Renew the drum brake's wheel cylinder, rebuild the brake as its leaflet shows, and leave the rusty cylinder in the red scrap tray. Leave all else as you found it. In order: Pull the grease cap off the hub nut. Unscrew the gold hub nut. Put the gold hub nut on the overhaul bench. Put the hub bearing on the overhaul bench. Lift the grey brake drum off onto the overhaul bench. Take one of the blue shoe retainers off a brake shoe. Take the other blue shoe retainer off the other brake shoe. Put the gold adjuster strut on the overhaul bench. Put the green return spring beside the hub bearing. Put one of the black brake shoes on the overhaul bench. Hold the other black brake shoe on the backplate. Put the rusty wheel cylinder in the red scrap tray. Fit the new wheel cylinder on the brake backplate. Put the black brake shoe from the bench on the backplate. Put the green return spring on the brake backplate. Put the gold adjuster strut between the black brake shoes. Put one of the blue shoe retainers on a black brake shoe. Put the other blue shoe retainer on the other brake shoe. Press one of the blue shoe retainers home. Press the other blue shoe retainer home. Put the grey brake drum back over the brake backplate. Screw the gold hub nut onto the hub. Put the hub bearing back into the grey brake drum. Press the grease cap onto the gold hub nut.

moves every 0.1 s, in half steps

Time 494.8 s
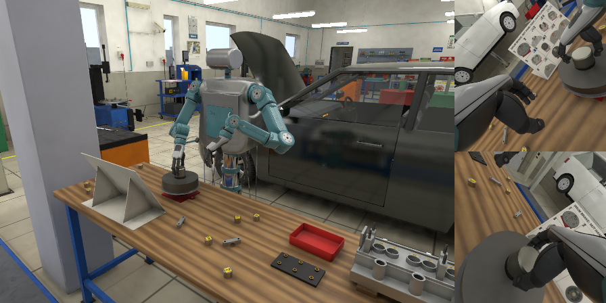C518 R438646605500600501478501402065t515507624i524588626m506586625e421615696 L485626579500600500580500560044t515483624i524424625m506424625e572605599

Rt500504500i500496500m500495500
Rt500504500i500496500m500495500
Rt500499500i500496500m500495500
Ri500496500m500495500
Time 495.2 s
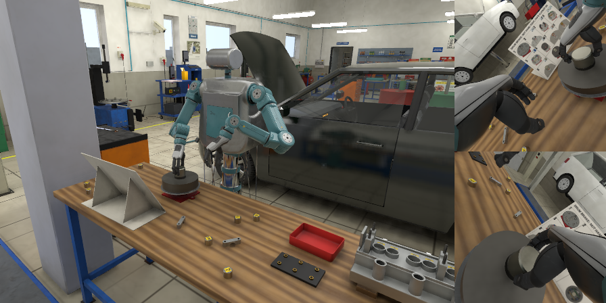C518 R438646605500600501478501402058t515508624i524583626m506580625e421615696 L485626579500600500580500560044t515483624i524424625m506424625e572605599

Ri500496500m500495500
Ri500495500m500495500
Ri500495500m501495500
Ri500495500m501500500
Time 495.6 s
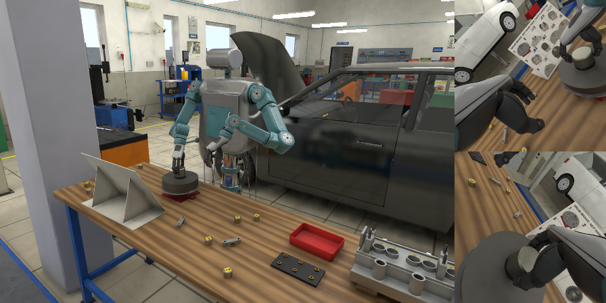C518 R437646605500600501478501402055t515507624i524578626m506576626e421615696 L485626579500600500580500560044t515483624i524424625m506424625e572605599

R500496502i500495500
R500492502t500502500i500499500m500498499
R500488502t501515499i499493499m499491498
R500486500t501527496i499487497m499485496
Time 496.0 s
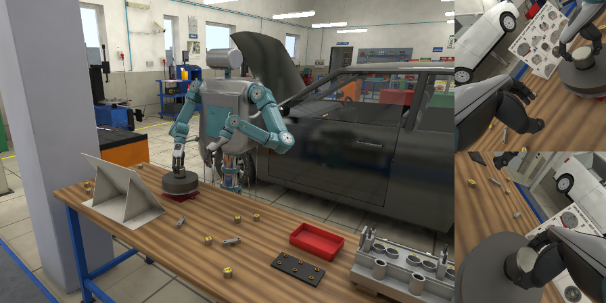C518 R437645605500600501478501402052t515510624i524577626m506576626e421615696 L485626579500600500580500560044t515483624i524424625m506424625e572605599

R500486500t502535493i498482496m499482494
R500484500m500482494
R502484500t503535493i498480496m500480494
Rt503535492
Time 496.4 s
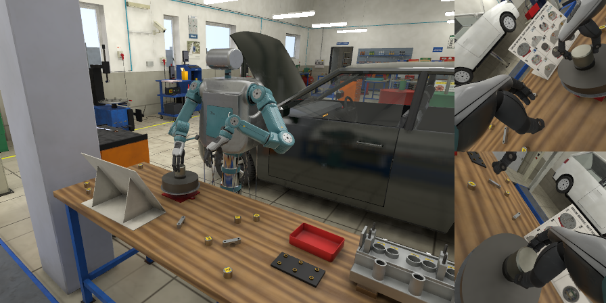C518 R438642606500600501478501402050t515510624i524575625m507575625e421614696 L485626579500600500580500560044t515483624i524424625m506424625e572605599

hold
Rt503537492i498482496m499482494
R500498500t502535492i498483496m499483494 L498500502500502500500
R500490500t502532494i498485497m499484495 L484500509500508500500
R500480500t502529495m499485496 L467502518500516500500
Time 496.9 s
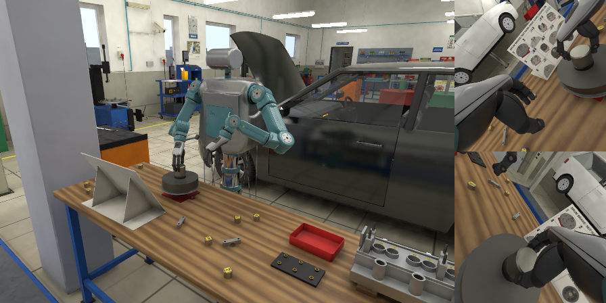C518 R438642605500600501478501402050t515510625i524575626m506574625e421614695 L484626580500600500581500558044t515483624i524424625m506424625e571605598

R498474500t502528495i498486497m500486496 L449502528500526502500
R500470502t502527496 L436504535500532502500
R502462508500504500500t501526496i499487498m500487496 L430506541500536500500
R499458520500508500500t501525496 L428508543500538500500
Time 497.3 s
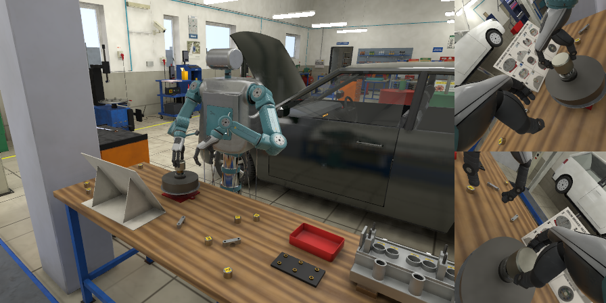C518 R438635606500600501477500403050t515510625i524575626m507574626e420613694 L471627587500600500592500539044t515483624i524424625m506424625e560607597

R498462550500514500500 L426510543500538500500
R496476580500520500500 L426510543500538502500
R496504596500524500500t501524496i498488497 L426512545500538502500
R495532598502524500500 L426514543500538502500
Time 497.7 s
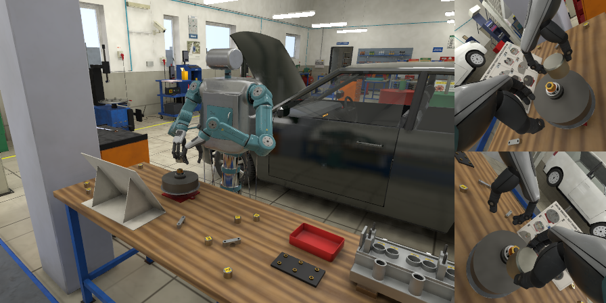C518 R437630621500600500464500407050t515510624i524575626m506575626e419616703 L455630596500600500599500511044t515483624i524424625m506424625e546608596

R496556592502524500500t501524497 L428518541500538500500
R496572582502524500500i499489498m500488497e507518596 L434522537500536500500
R497582570502524500500 L448522532500530502500
R497588560502524500500 L461520522500522502500
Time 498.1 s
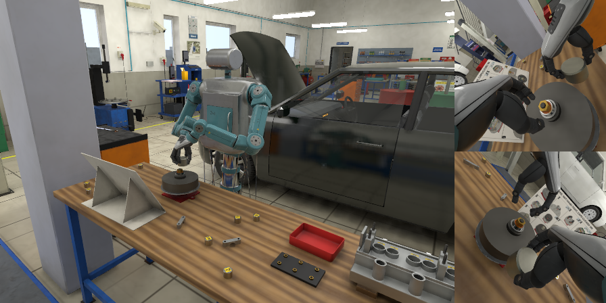C518 R436645638500600501448500415050t515509624i524575625m507574626e421620723 L441634604500600500599500485044t515483624i524424625m506424625e533607597

R498592548502522500500 L475516513500514502500
R498590538500520500500 L488512507500508500500
R499576526500518502500
R501558516500514502500e515502517 L498502500
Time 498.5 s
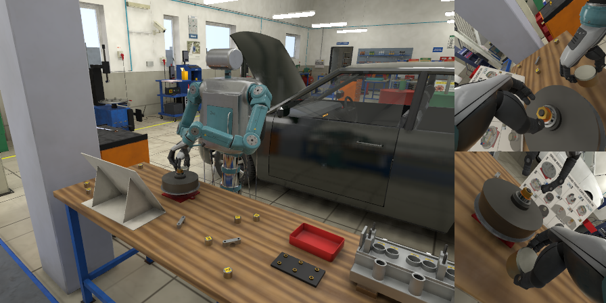C518 R436663647500600501435501424050t515510624i524575625m507574626e427622735 L438636606500600500598500478044t515483624i524424625m506424625e530606598

R502538508500508500500e508500506
R498522504500504500500 L500500500
R500510500
R500502500500502500500
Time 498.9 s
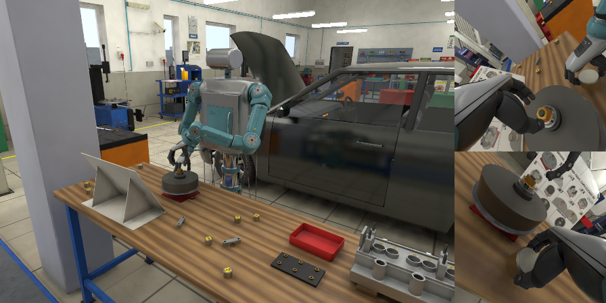C518 R436669648500600501432500426050t515510624i524575625m507574626e429622736 L438636606500600500598500478044t515483624i524424625m506424625e530606598

hold
hold
R500500500
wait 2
R498514498502500500500t502534493i498484497m499483494 L500502500502506500500
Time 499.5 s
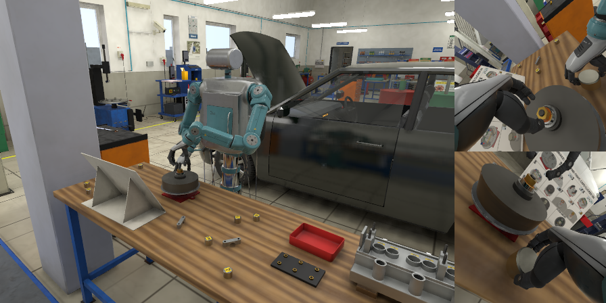C518 R436669648500600501432501427050t515510624i524575625m507574626e429622735 L438636606500600500597500478044t515483624i524424625m506424625e530606598

R498526496504500500500t502529495i498486497m499486495 L500504500502514500500
R500524498t500510500i500495500m500495499 L500506500500520500500
R500516500t500499500i500501500m500501500 L500508500500524500500
R500508500t500498500i500502500m501502500 L500508500500530500500
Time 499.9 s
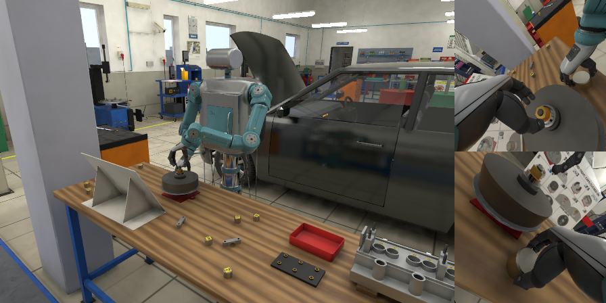C518 R436674648500600503432502427053t515508624i524576626m506575626e430623735 L438638606500600500593500462044t515483624i524424625m506424625e529605597

Rt500498500i500502500m500502500 L500510500500534500500
Rt500498500i500503500m500503500 L500512500500534500500
Rt500496500i500507500m500507500 L500512500500532500500
Rt500492500i500513500m500514500 L500518500500520500500
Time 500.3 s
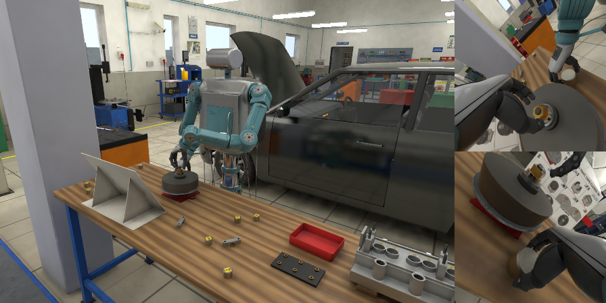C518 R435674648500600503432502427061t515505624i524581626m507580626e430623735 L438640606500600500581500442044t515483624i524424625m506424625e526603596

Ri500513500m500514500 L500524500500510500500t500497500i500503500m500503500
Rt500496500 L500524500t500495500i500505500m500505500
Rt500501500 L500516500t500495500i500505500
L500508500t500495500i500505500m500505500
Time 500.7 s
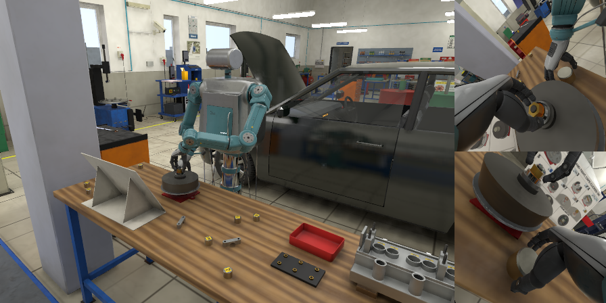C518 R435674648500600503432502427078t515500624i524592626m507592626e430623735 L438645606500600500580500440035t515479624i524428625m506429625e525603597

Lt500496500i500505500m500505500
Lt500496500i500505500m500505500
Lt500496500i500505500m500505500
Lt500495500i500505500m500505500
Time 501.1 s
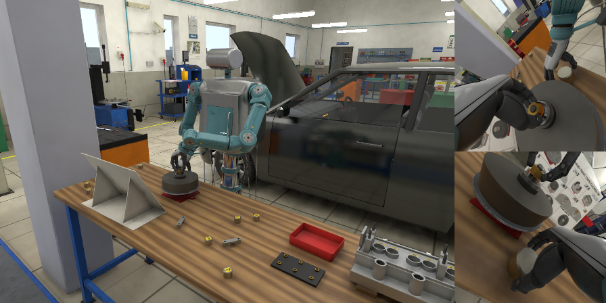C518 R435674648500600503432502427077t515501624i524592626m507592626e430623735 L438645606500600500580500440026t515474625i524434626m506434626e525603597

Lt500495500i500501500m501500500
Lt500499500i500501500m500501500
Lt501486496i499507498m500507497
Lt502474490i498515495m499514494
Lt504466485i497519493m499518491
Lt503467486
Lt503467486i497519493m499518492
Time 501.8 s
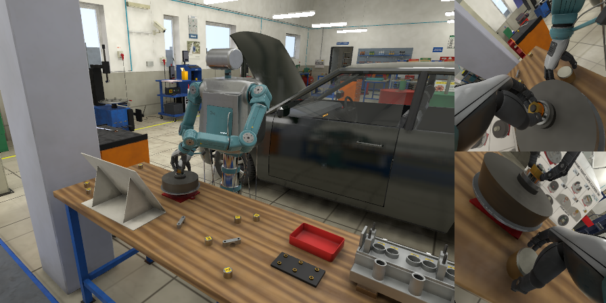C518 R435674647500600503432502427077t515501624i524592626m507592626e430623735 L438645606500600500580500440020t516470624i524435625m505436625e525603597

hold
Lm500517493
L500500500500496500500
L500500500500468500500
L500500502500438500500
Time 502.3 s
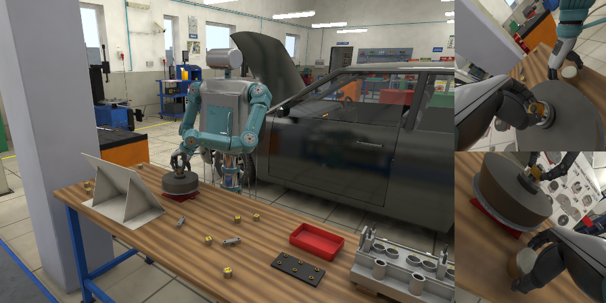C518 R435674648500600503432502427077t515501624i524592626m507592626e430623735 L438645606500600500588500453019t514470624i524436625m506437625e527605597

L500500500500424500500
L500500502500422500500
L500500502500422500500t509468486m500515493
L500498500500426500500
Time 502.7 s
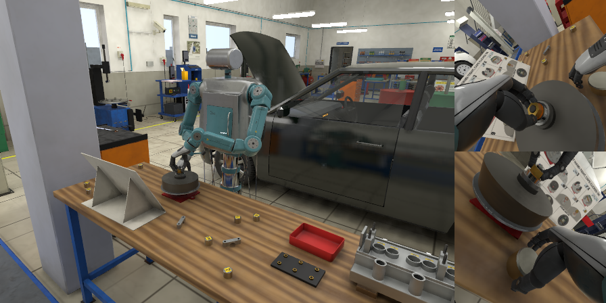C518 R435674648500600503432502427077t515501624i524592626m507592626e430623735 L438645606500600501600500507016t505469623i524438624m506438625e532611603

L500498498500452500500t516468486i497516494
L500498498500480500500
Lt520468486m499516492
hold
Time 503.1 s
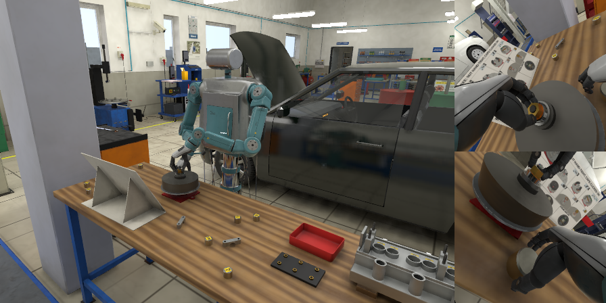C518 R435674647500600503432502427077t515501624i524592626m507592626e430623735 L438645606499600501598500522016t506469623i525438625m507438625e532614607

hold
Lt520467485i496516494m498516492
hold
Lt520467484i496517493
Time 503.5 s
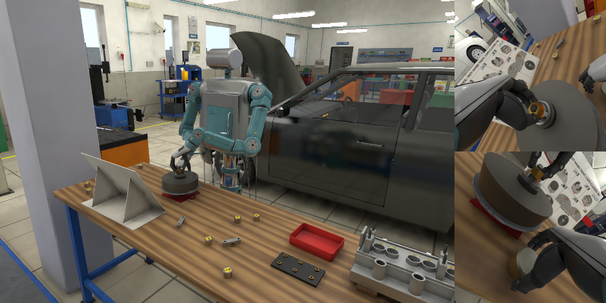C518 R436674647500600503432502427077t515501624i524592626m507592626e430623735 L438645605500600501598500522017t510469623i525437625m507438625e532614607

hold
hold
L496500510500458500500t509466484i496521492m499512494
L495500512500424500500t505474490i497516495m499507497
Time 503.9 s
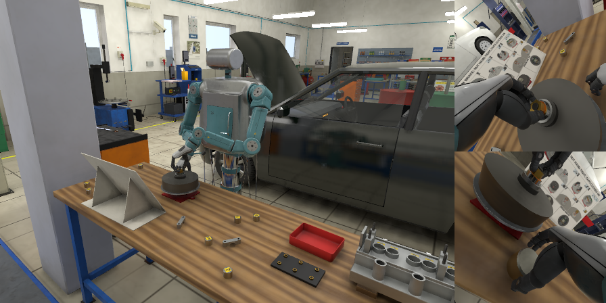C518 R436674647499600503432502427077t515501624i524592626m507592626e430623735 L439645604500600500591500541016t522471624i524435625m506444623e532615609

L495498512500442500500t499490498i499506499m500501500
L493496512502478500500t497500500i501500500m501497501
L492498510502496500500t498501500i501499500m501496501
Lt500501499i501498499m501496500
